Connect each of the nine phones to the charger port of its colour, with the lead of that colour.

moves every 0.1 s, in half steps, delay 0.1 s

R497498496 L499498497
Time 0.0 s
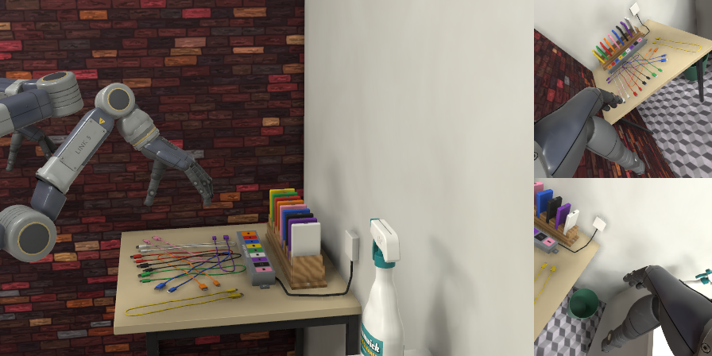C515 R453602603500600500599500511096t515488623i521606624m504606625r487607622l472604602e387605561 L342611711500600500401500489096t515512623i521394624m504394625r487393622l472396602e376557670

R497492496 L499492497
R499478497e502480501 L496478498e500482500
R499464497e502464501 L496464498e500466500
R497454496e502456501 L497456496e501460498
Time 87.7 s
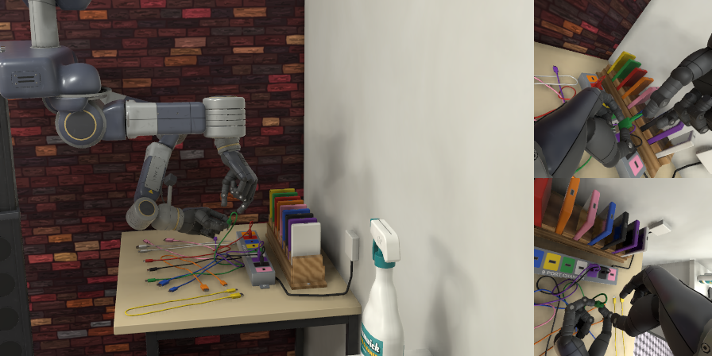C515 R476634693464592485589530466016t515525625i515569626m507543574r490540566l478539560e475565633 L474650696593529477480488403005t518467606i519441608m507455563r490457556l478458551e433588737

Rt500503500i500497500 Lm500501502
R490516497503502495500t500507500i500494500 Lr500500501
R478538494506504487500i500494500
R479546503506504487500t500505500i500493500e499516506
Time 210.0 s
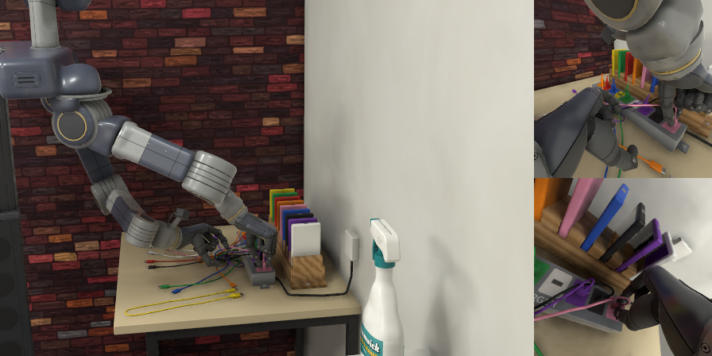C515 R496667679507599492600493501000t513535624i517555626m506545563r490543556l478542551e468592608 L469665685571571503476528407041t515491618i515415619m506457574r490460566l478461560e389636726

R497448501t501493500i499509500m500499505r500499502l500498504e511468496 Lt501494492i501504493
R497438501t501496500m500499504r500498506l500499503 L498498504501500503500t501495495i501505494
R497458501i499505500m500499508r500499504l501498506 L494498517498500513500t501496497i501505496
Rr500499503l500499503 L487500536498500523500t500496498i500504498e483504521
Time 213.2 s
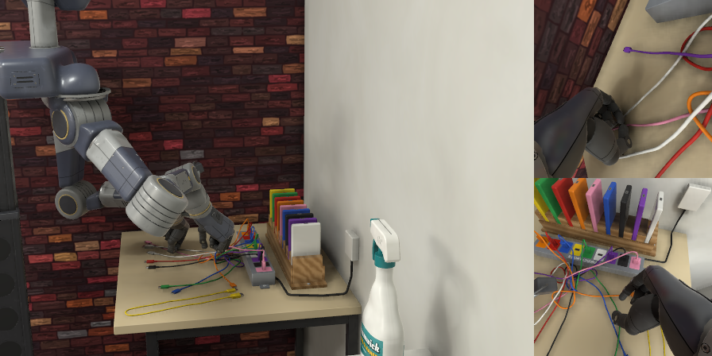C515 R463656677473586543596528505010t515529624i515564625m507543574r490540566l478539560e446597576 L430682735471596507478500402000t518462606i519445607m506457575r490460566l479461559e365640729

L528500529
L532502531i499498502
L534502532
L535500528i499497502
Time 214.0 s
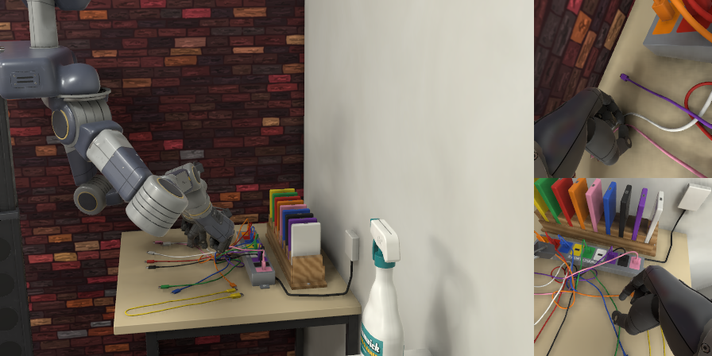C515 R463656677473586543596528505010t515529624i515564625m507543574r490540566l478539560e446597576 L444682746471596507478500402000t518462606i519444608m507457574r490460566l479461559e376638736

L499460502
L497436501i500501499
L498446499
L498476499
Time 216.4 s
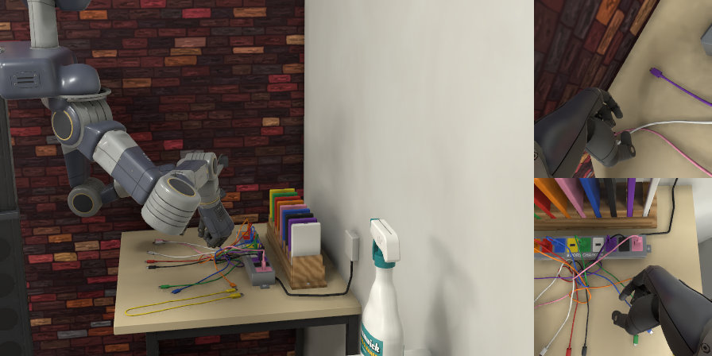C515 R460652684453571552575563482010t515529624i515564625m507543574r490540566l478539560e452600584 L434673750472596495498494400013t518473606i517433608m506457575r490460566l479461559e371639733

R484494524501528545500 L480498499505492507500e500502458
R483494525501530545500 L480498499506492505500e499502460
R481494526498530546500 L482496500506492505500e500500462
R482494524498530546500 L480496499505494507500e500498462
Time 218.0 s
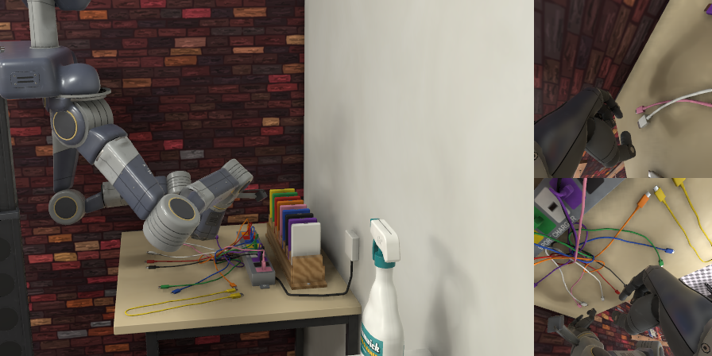C515 R452648697448526581487592462010t515529624i515564625m507543574r490540566l478539560e450612595 L413673748452588501514509401013t518473606i517433608m506457575r490460566l479461559e365638707

R498498499
L491514500497508510500
L483534503496516522500
L480536504498512519500
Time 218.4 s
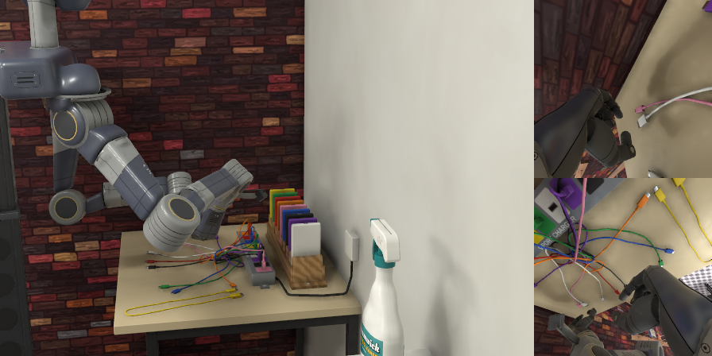C515 R452648697448526581487592462010t515529624i515564625m507543574r490540566l478539560e450612595 L412674748449586501512509401013t518473606i517433608m506457575r490460566l479461559e365639708

L481524502
L487516500
L496512500
L506508501
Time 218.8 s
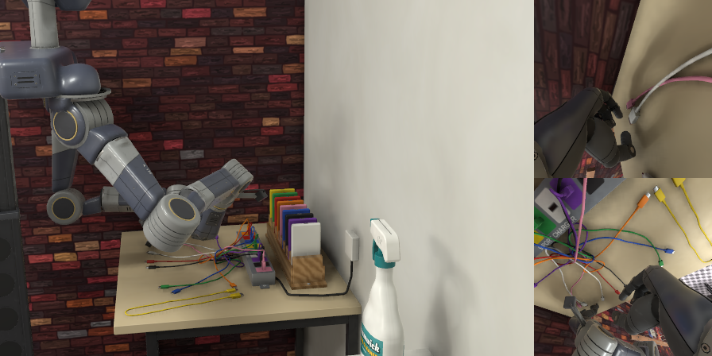C515 R452648697448527581488592462010t515529624i515564625m507543574r490540566l478539560e450612595 L409680749442581504506509401013t518473606i517433608m506457575r490460566l479461559e362639712

L515502501
L518500500
L518500500
L516502499
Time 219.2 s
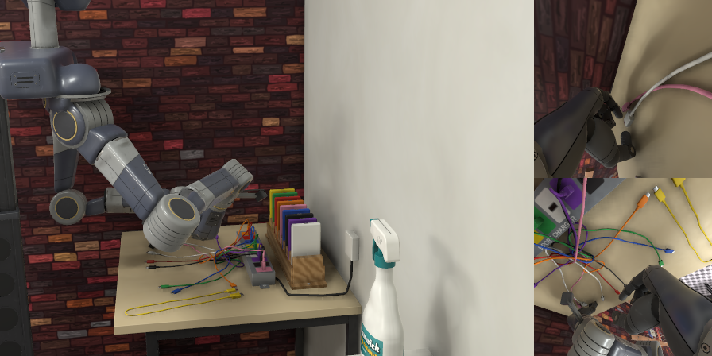C515 R452648697448527581488592462010t515529624i515564625m507543574r490540566l478539560e450612595 L412681749442581503506508401013t518473606i517433608m506457575r490460566l479461559e366639708

L513502500
L507502499
L502502501
Li500500499
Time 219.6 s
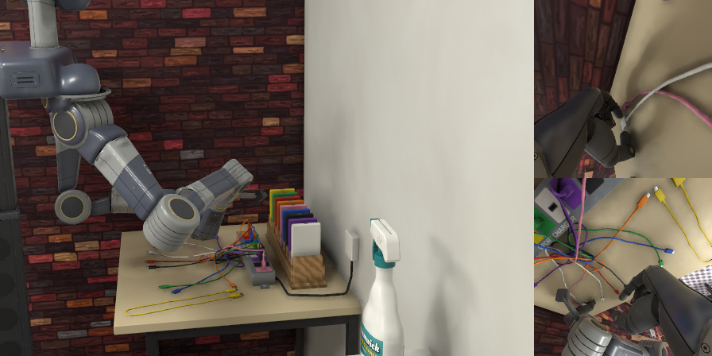C515 R452648697448527581488592462010t515529624i515564625m507543574r490540566l478539560e450612595 L415681749442581503506508401013t517473606i517433608m506457575r490460566l479461559e369638704

hold
hold
hold
Lt501495501i500504501
hold
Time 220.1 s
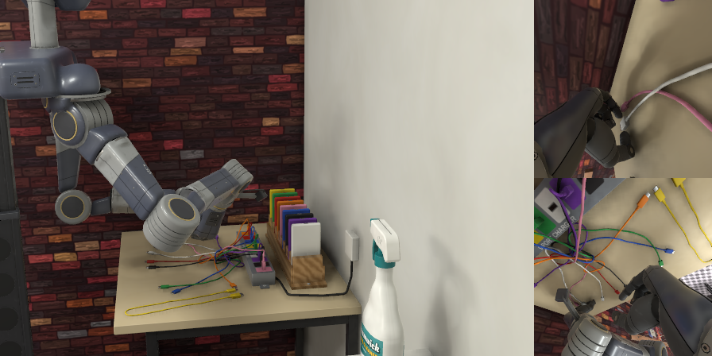C515 R452648697448527581488592462010t515529624i515564625m507543574r490540566l478539560e450612595 L415681749442581503506508401013t516473606i517433607m506457575r490460566l479461559e369638704

Lt501496500i500505500
Lt501498500i501506500
hold
Lt501498500i501505500
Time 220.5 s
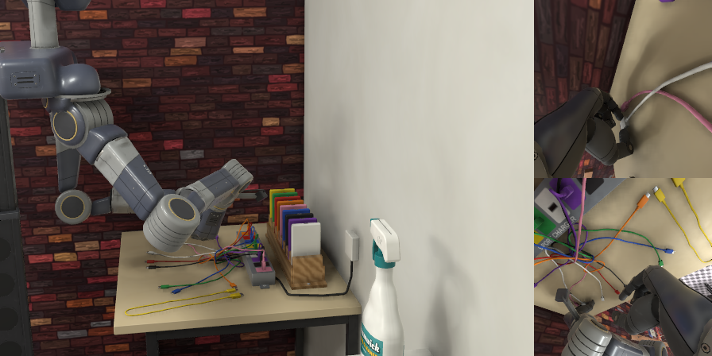C515 R452648697448526581488592462010t515529624i515564625m507543574r490540566l478539560e450612595 L415681749442581503506508401006t516468606i518438608m506457574r490460566l479461559e369638704

Lt501501500i500502499
Lt501498498i500504497m500500497r500500498l500499499
Lt501495497i501506496r500500497l500500497
Li501505497m500500497
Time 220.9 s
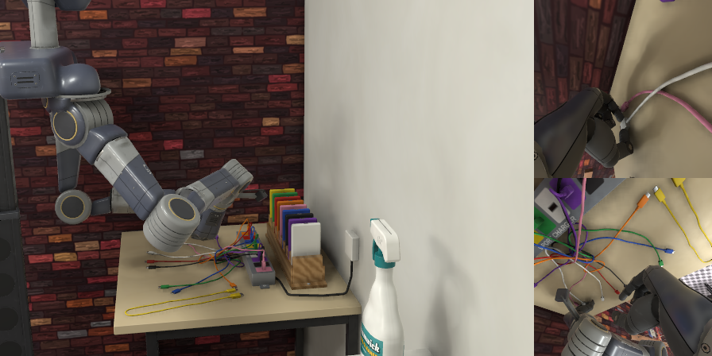C515 R452648697448527581488592462010t515529624i515564625m507543574r490540566l478539560e450612595 L415681749442581503506508401005t517469606i518441608m506457574r490460565l479461559e369638704

Lt501499499i501503498m500500497r500500497l501500497
Lt501498499i501504497m500500497r500500497
L505500494t500501500i500503498m500500497l501499498
L521500484m500500497r500500497l500500498
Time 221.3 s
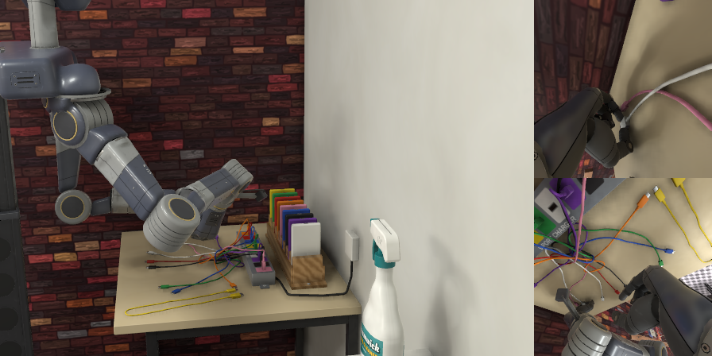C515 R452648697448527581488592462010t515529624i515564625m507543574r490540566l478539560e450612595 L415681749442581503506509401004t517467605i518440608m507457570r490460562l479461556e369638704

L534500476m500500497r500499498l500499498
L537500473t501499500
L535500473m500499498r500499499l500499499
L530500479t501498500i501504499r499499499
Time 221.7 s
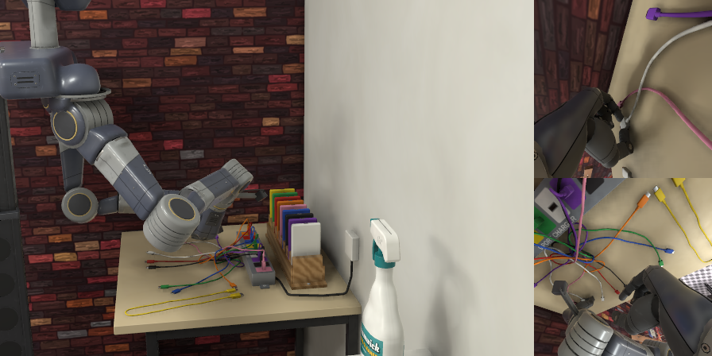C515 R452648697448527581488592462010t515529624i515564625m507543574r490540566l478539560e450612595 L421681744442581503506509401005t517468605i518440607m507456566r490459559l479460553e376635699

L517500488
L504500495r499499499
hold
Lt500498499i501506497m500500499r500499499l500499499
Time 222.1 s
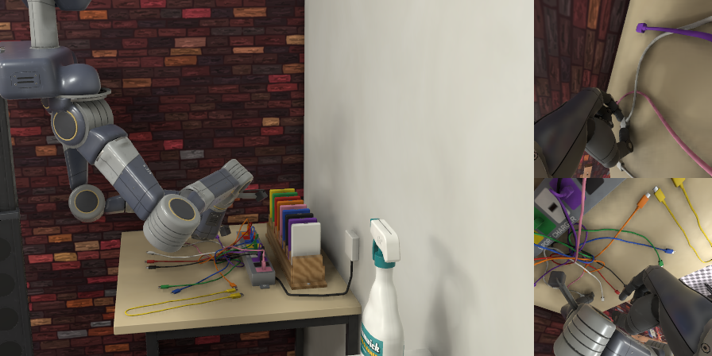C515 R452648697448527581488592462010t515529624i515564625m507543574r490540566l478539560e450612595 L426681741442581504506509401005t517467606i518440608m507456565r490459558l479459553e380633697

Lt500497499r500499499
Lt500496498i501507496m500500498r500499498
Lt500497498i501506497r500499499
Lt500499499i500502499m500499500r500501500
L497498501t500501500i500499500m500500501r500501501
L497498501501502489500t500503500i500498500e480504499
L496500500501504474500t500504500i500497500
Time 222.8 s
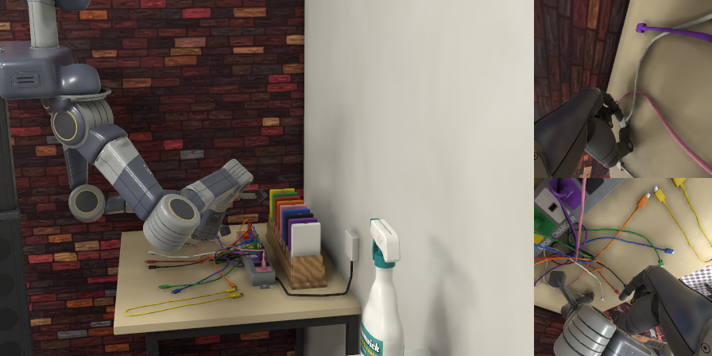C515 R452648697448526581488592462010t515529624i515564625m507543574r490540566l478539560e450612595 L426681741442581503506508401005t517467606i518439608m507455564r490458557l478458552e380633697

L495500502500504467500t500505501i500496500
L495498502500502467500t500504501
L496500500500502467500
L497500501502502468500i500498500m500500502r500500501l500501501
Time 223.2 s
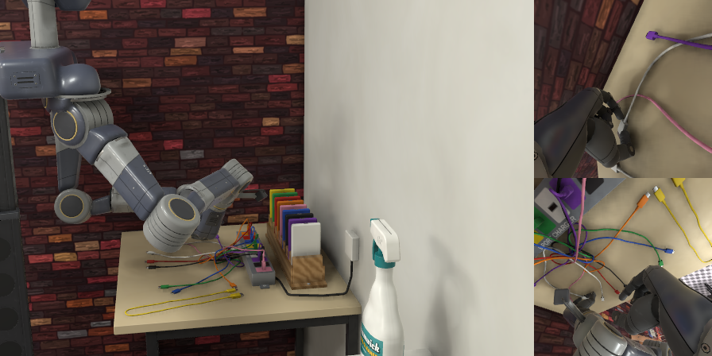C515 R452648697448526581488592462010t515529624i515564625m507543574r490540566l478539560e450612595 L426681741461592505505508400012t517472606i518435608m507455564r490458557l478458552e369637701

L497500501502502468500t500499500m500501504r500500502
L499500502500502467500m500501504r500501504l500500502
L501500503500504467500m500501504r500501504l500500503
L496502503499504471500i499501499m500500504r500501504l500500503e490486642
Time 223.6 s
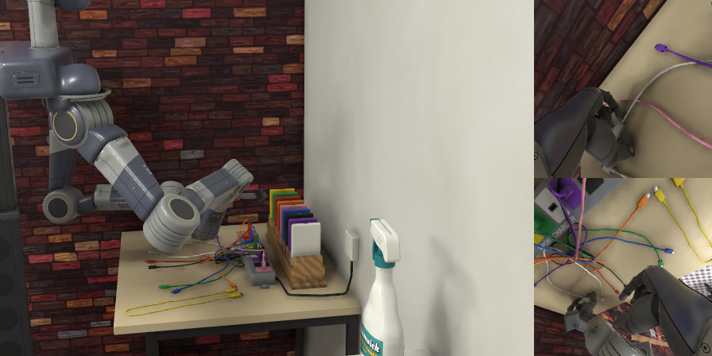C515 R452648697448526581488592462010t515529624i515564625m507543574r490540566l478539560e450612595 L427682741485599507505508400013t517472606i518433608m507456568r490459559l478459553e358640722

L490506502497502483500m500500505r500500504l500500503
L492504498498500495500r500500502l501502503
Lr500500502l501502503
hold
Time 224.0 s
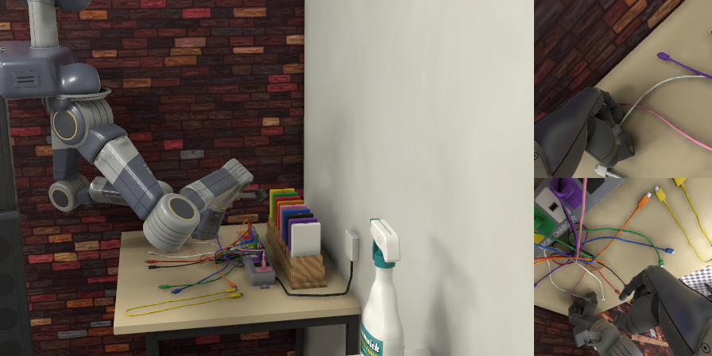C515 R452648697448527581488592462010t515529624i515564625m507543574r490540566l478539560e450612595 L427682742500600507504507400011t517471606i517434608m507457573r490460564l478460557e357638741

Lt500501501
Lt500502501
hold
hold
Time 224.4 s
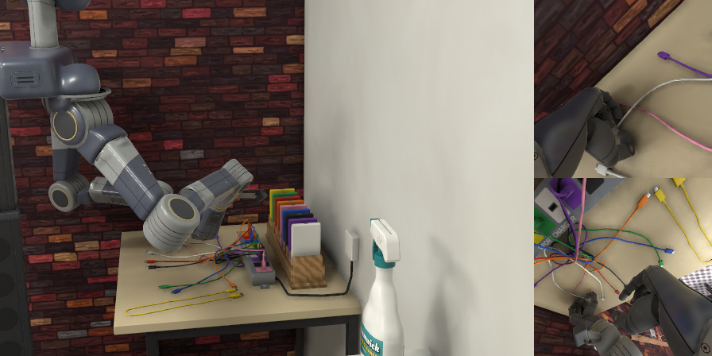C515 R452648697448527581488592462010t515529624i515564625m507543574r490540566l478539560e450612595 L427682741500600507505507400011t517471606i517434608m507457573r490460565l479461559e357638741

hold
Lt500502502
hold
hold
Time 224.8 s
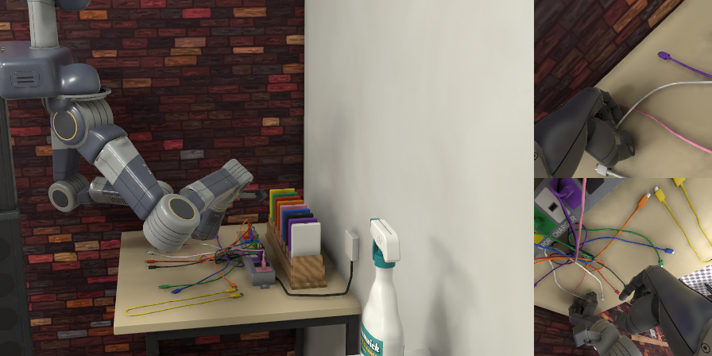C515 R452648697448527581488592462010t515529624i515564625m507543574r490540566l478539560e450612595 L427682741500600507505507400011t517471606i517434608m507457573r490460565l479461559e357638741

hold
hold
hold
Lt500503501
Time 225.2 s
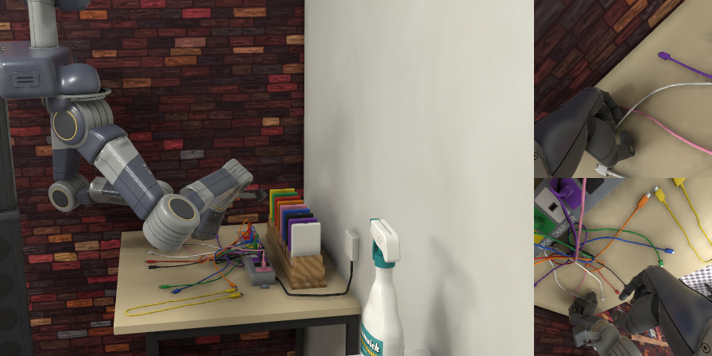C515 R452648697448527581488592462010t515529624i515564625m507543574r490540566l478539560e450612595 L427682742500600506505507400011t517471606i517434608m507457573r490460565l479461559e357638741

hold
hold
hold
Lt500502502
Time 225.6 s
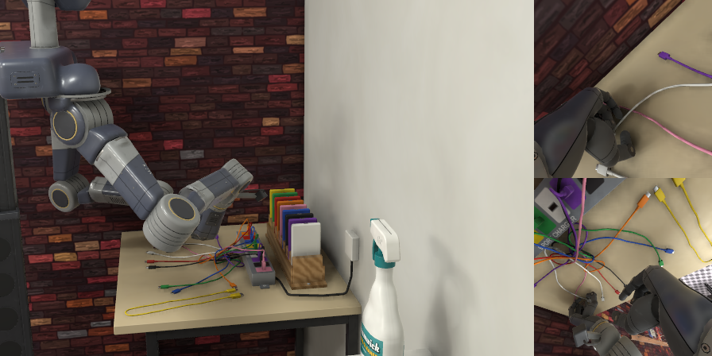C515 R452648697448527581488592462010t515529624i515564625m507543574r490540566l478539560e450612595 L427682742500600506505506400012t517472606i517434608m507457573r490460565l479461559e357638741

Rt500495500i500505500 Lt500497501i501505500m500500501r500500501l500500501
Lt500496500
L498502499t500496500i500505500
Lt500497500i500505500
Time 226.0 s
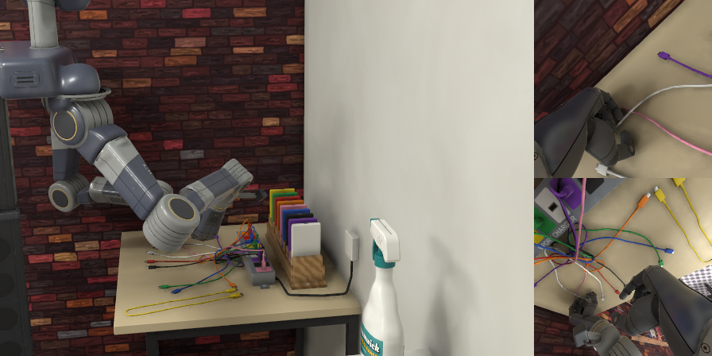C515 R452648697448527581488592462015t515526624i515568625m507543574r490540566l478539560e450612595 L427682741500600506505506400008t517470606i518438608m507457574r490460566l478461559e357638741

Lt500498500i500505500
Lt500498500i500505500
Lt500497500i500505500
Lt500497501i501505500
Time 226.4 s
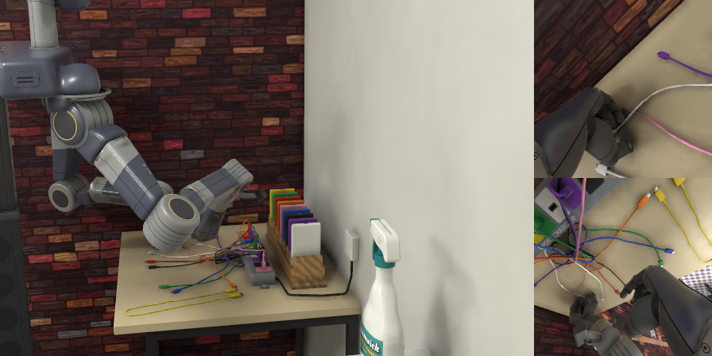C515 R452648697448527581488592462017t515524624i515569625m507543574r490540566l478539560e450612595 L427682741499600507505507400002t517467606i518443608m507457574r490460566l478461560e357638741

Lt500497501i500505500
Lt500497500i501505499
Lt500497500i501505499
Lt500496500
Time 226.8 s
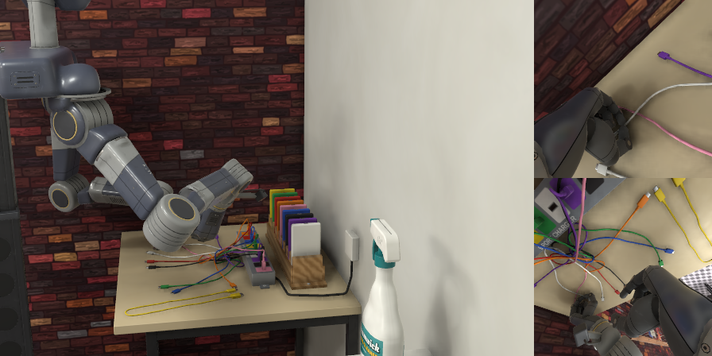C515 R452648697448527581488592462017t515524624i515569625m507543574r490540566l478539560e450612595 L427682741499600507505507400000t517464606i519448608m507457574r490460566l478461560e357638741

Lt500496500
Lt500500499i500501499
Lt501497498i501504497m500500499r500500499l501500499
Lt501494496i501507495m500500497r500500497l501500497
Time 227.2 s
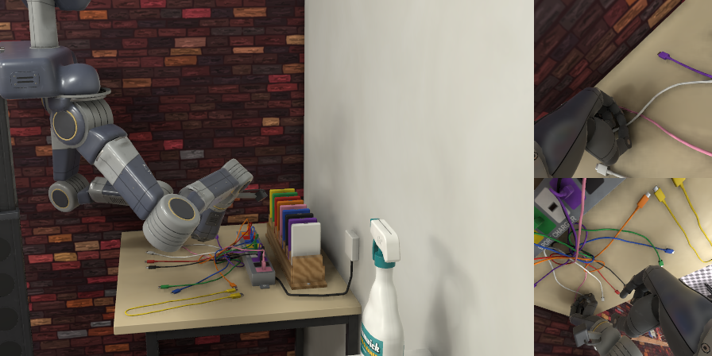C515 R452648697448527581488592462017t515524624i515569625m507543574r490540566l478539560e450612595 L427682741499600507505507400000t517462607i520449608m507457574r490460566l478461560e357638741

Lt501491496i501509495
Li501508495m500500497r500500497l501500497
L498496499m500500497r500500497l501499497
L498488499m500500497
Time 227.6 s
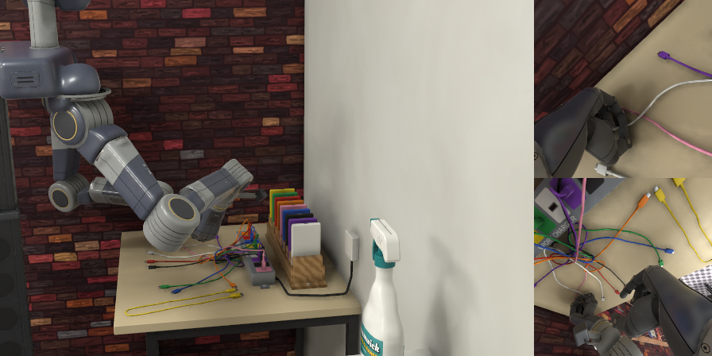C515 R452648697448527581488592462017t515524624i515569625m507543574r490540566l478539560e450612595 L427682741499600507505507400000t518462606i520450608m507457571r490460563l479461557e357638741

L498478499m500500497r500500497l500500498e496504485
L497470501m500500497r500500497l500500498e494504475
R500498500499496497500 L496462494m500500497l500500498e496504471
R503496499496490494500 L494454484m500500497r500499497l500499498e499506469
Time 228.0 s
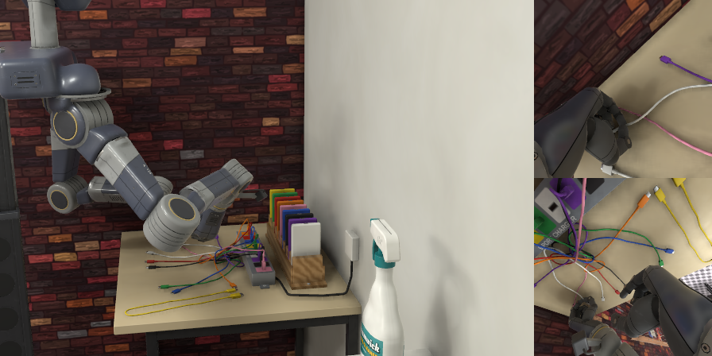C515 R452648697448527581488592462017t515524624i515569625m507543574r490540566l478539560e450612595 L427678741499600507505507400000t518462606i519450608m507456567r490460560l479461554e356639738

R509494500493480488500 L492454474502500496500m500500497e501504474
R517492501491468482500 L492460465504502491500m500499498l500499499e499502484
R521488501491460478500 L495468460509506482500m500499498r500499499l500499499e494500499
R526484501489460477500 L498472453515510469500e490498515
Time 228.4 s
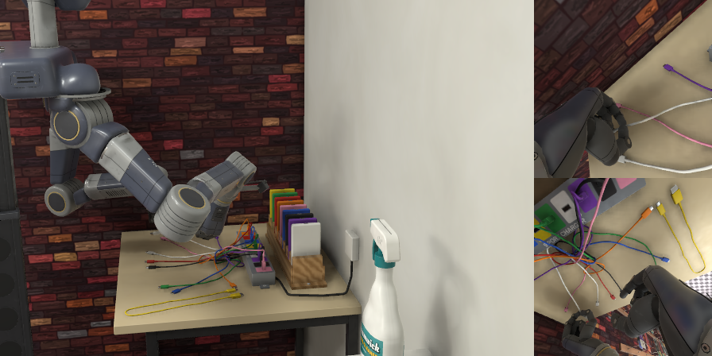C515 R454647696439535571501590457017t515524624i515569625m507543574r490540566l478539560e457607599 L426669736503600508504508400000t518462606i519450608m507456564r490459557l479459552e356639734

R530480501489460477500 L503472444520512459500r499499499e495496524
R532478502489460477500 L510470434521516450500r499499499l500499500e501496516
R535476501489460477500 L526470426520520450500e507500499
R539472501487460476500 L545470424516522452500r500499499e513504482
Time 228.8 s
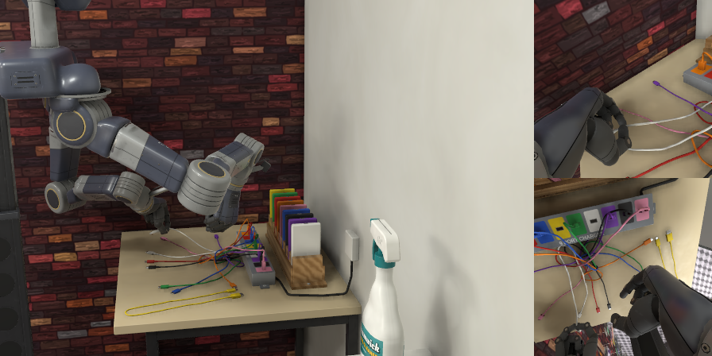C515 R460644696428551547530584455017t515524624i515569625m507543574r490540566l478539560e467596609 L429662725532593520499521402000t518462606i519450608m507455563r490458556l478459551e355639737

R542470500486460478500 L564470422507524457500e518508467
R544470501486460478500 L581470428494524466500
R544470501485460480500 L592472438482518473500
R542468500485462480500 L601474446471508473500
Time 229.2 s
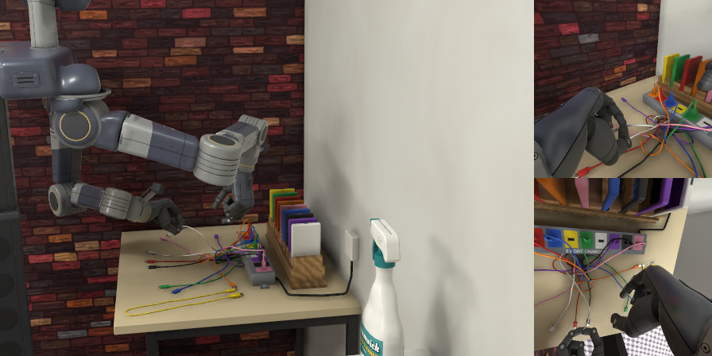C515 R470639695428567518557572460017t515524624i515569625m507543574r490540566l478539560e473584620 L443655708562576516491528404000t518462606i519450608m507455563r490457556l478458551e359640731

R539470501485462480500 L601478455461498470500
R538474500483460481500 L598482467453490469500
R527484500484464483500e503462541 L582486477455488469500
R512496499489474486500 L555492487463490476500
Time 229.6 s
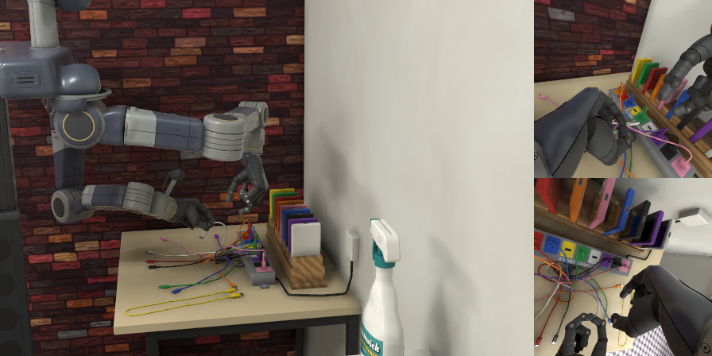C515 R480633694437577489577558473017t515524624i515569625m507543574r490540566l478539560e475574630 L466650697578563498495503400000t518462606i519450608m507455563r490457556l478458551e366640717

R501502498494484490500 L529498496474494485500
L509498500
R496500498498498499500
hold
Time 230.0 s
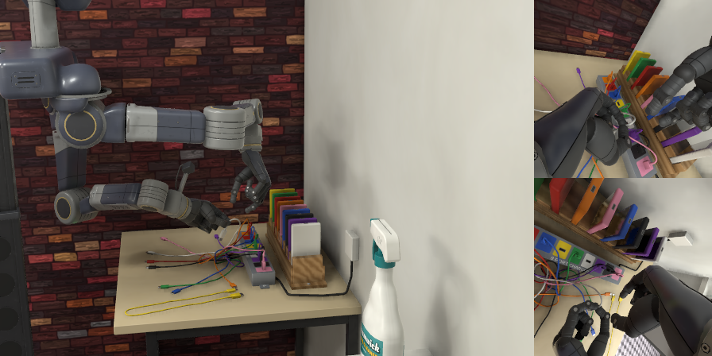C515 R482633693445580476584551480017t515524624i515569625m507543574r490540566l478539560e475571633 L475648695585552491499485401000t518462606i519450608m507455563r490457556l478458551e368639713

hold
R488502497503508488500
R477506491507516477500
R474506490507520472500
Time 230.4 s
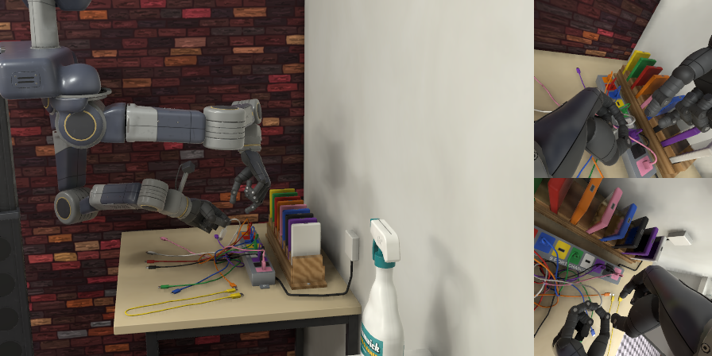C515 R481633693447582478585549479017t515524624i515569625m507543574r490540566l478539560e475571632 L475648695585552491499484401000t518462606i519450608m507455563r490457556l478458551e368639713

R474506490506520474500
R474506490504520473500
R473508492504518473500e501496494
R475508492507518472500e500496500
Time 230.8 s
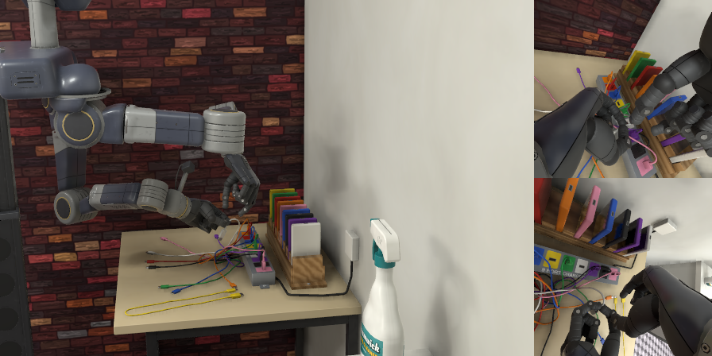C515 R476635691463592488589532468017t515524624i515569625m507543574r490540566l478539560e475572628 L475648695585552491499484401000t518462606i519450608m507455563r490457556l478458551e368639713

R477506493506518474500e501490507 Le497500492
R483504494503512484500e500490509
hold
hold
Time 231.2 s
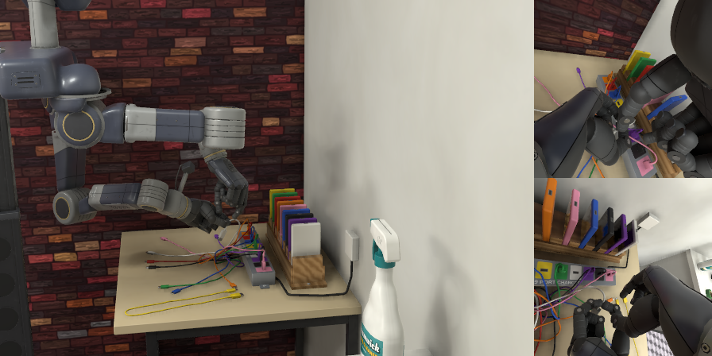C515 R473637690478597495589518459017t515524624i515569625m507543574r490540566l478539560e475570628 L475648695585552491499484401000t518462606i519450608m507455563r490457556l478458551e368639712

hold
R501514512497500501500t500504500i500496500
R504526524
R504524524499500502500t500504500i500496500
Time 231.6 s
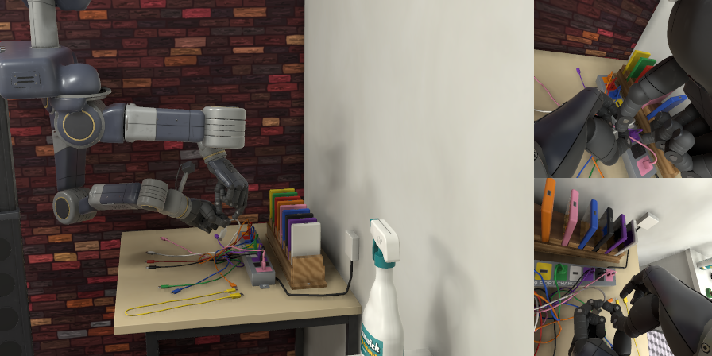C515 R473638690479598495589517458016t515525624i515569625m507543574r490540566l478539560e475570630 L475648695585552491499484401000t518462606i519450608m507455563r490457556l478458551e368639712

R503514517t500503500i500496500
Rt500503500i500496500
Rt500503500i500495500
Rt500503500i500495500
